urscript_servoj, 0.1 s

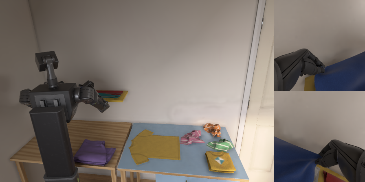R joints 45 13 -36 90 1 -56 54, 697 -54 1236, 54 29 -79, 84 -15 53, 0, tips 9 35 105, 14 42 105, 3 40 106, -11 38 102, -24 40 92. L joints 54 24 -21 54 90 -46 -24, 739 187 1235, 30 -69 -66, -84 14 -52, 0, tips 13 -34 106, 20 -41 105, 6 -40 106, -8 -36 47, -18 -35 43. Torso joints 940. Base. Camera -1212 -596 1906, 93 2 -36, 1 -100 -5
servoj([0.7917, 0.2289, -0.6306, 1.5662, 0.0173, -0.9780, 0.9419]) # right
rq_move(255) # right
set_thumb([0.009, 0.035, 0.105]) # right
set_index([0.014, 0.042, 0.105]) # right
set_middle([0.003, 0.040, 0.106]) # right
set_ring([-0.011, 0.038, 0.102]) # right
set_little([-0.024, 0.040, 0.092]) # right
servoj([0.9447, 0.4151, -0.3725, 0.9470, 1.5675, -0.8000, -0.4238]) # left
rq_move(255) # left
set_thumb([0.013, -0.034, 0.106]) # left
set_index([0.020, -0.041, 0.105]) # left
set_middle([0.006, -0.040, 0.106]) # left
set_ring([-0.008, -0.036, 0.047]) # left
set_little([-0.018, -0.035, 0.043]) # left
set_torso([0.940])
set_base([0.000, 0.000, 0.0000])

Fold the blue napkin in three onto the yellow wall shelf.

servoj([0.8128, 0.2378, -0.6523, 1.5303, 0.0478, -0.9762, 0.9523]) # right
set_thumb([0.014, 0.052, 0.097]) # right
set_index([0.017, 0.031, 0.100]) # right
set_middle([0.004, 0.035, 0.102]) # right
servoj([0.9625, 0.4053, -0.3906, 0.9098, 1.5478, -0.7994, -0.4166]) # left
set_thumb([0.014, -0.053, 0.098]) # left
set_index([0.018, -0.034, 0.102]) # left
set_middle([0.005, -0.032, 0.102]) # left
set_ring([-0.009, -0.036, 0.047]) # left
set_little([-0.018, -0.034, 0.043]) # left
set_torso([0.938])
set_base([0.000, 0.000, 0.0001])
